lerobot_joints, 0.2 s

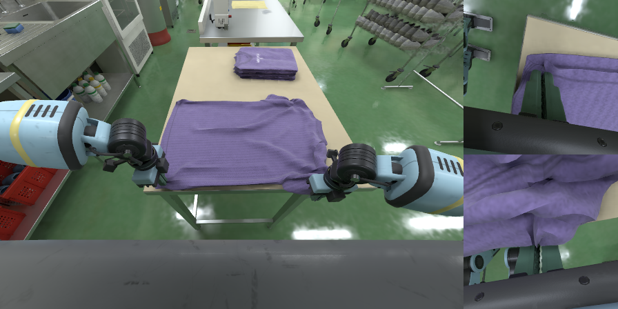R joints 86 64 -82 126 -113 82 61, 376 -281 777, -1 0 -100, 4 -100 0, 5. L joints 128 48 -123 121 -96 65 164, 415 227 815, -1 0 -100, 100 3 -1, 2. Torso joints 396. Base. Head 0 55. Camera 190 0 1289, 57 0 -82, 0 -100 0
{"right_j1.pos": 86.1, "right_j2.pos": 63.9, "right_j3.pos": -82.1, "right_j4.pos": 126.1, "right_j5.pos": -112.8, "right_j6.pos": 81.8, "right_j7.pos": 60.5, "right_grip.pos": 4, "left_j1.pos": 128.4, "left_j2.pos": 48.0, "left_j3.pos": -123.2, "left_j4.pos": 121.0, "left_j5.pos": -96.3, "left_j6.pos": 64.8, "left_j7.pos": 163.8, "left_grip.pos": 2, "t1.pos": 396.4, "forward.pos": 0.0, "left.pos": 0.0, "turn_left.pos": 0.0, "pan.pos": 0.0, "tilt.pos": 55.0}

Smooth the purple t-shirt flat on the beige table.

{"right_j1.pos": 86.5, "right_j2.pos": 65.9, "right_j3.pos": -81.4, "right_j4.pos": 129.9, "right_j5.pos": -112.2, "right_j6.pos": 83.0, "right_j7.pos": 62.1, "right_grip.pos": 0, "left_j1.pos": 128.7, "left_j2.pos": 48.4, "left_j3.pos": -123.2, "left_j4.pos": 121.7, "left_j5.pos": -96.2, "left_j6.pos": 65.2, "left_j7.pos": 164.0, "left_grip.pos": 4, "t1.pos": 396.4, "forward.pos": 0.0, "left.pos": 0.0, "turn_left.pos": 0.0, "pan.pos": 0.0, "tilt.pos": 55.0}
